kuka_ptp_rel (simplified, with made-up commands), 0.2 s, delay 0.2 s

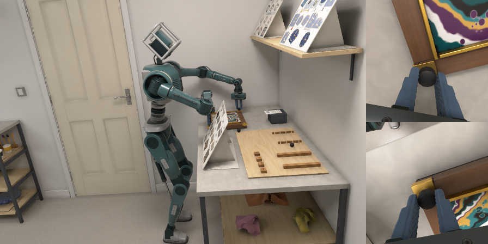R joints 61 4 -90 98 -118 92 -84, 319 72 64, 0 0 -100, 3 100 0, 23. L joints 76 49 -94 64 -92 72 82, 542 389 64, 0 0 -100, -91 41 0, 23. Torso joints 465. Base. Camera 482 -1887 770, -17 93 -33, 98 14 -11

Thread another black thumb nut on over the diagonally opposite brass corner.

R: PTP_REL {A1 -4.36, A2 -0.46, A3 4.05, A4 -0.06, A5 -4.20, A6 3.53, A7 22.87}
R: GRIP(14.0)
L: PTP_REL {A1 -0.12, A2 -0.09, A3 -0.05, A4 -0.03, A5 -0.18, A6 -0.11, A7 -25.49}
L: GRIP(13.3)
SET_torso({t1 1.4})
